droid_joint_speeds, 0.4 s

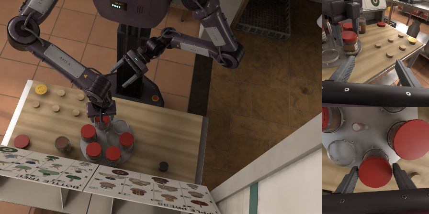R joints 83 15 -110 90 -68 -7 145, 434 -31 966, 0 0 -100, 33 -94 0, 66. L joints 20 46 -119 123 65 -13 -165, 251 -3 1011, 71 -61 -34, -65 -76 0, 79. Torso joints 900. Base. Camera 948 139 2227, -44 4 -90, -16 98 13

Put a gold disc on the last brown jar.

[0.03, 0.02, 0.03, 0.04, -0.04, 0.02, 0.02, 0.33, 0.00, 0.00, 0.00, 0.00, 0.00, 0.00, 0.00, 0.28, 0.000, 0.000, 0.000, 0.000]
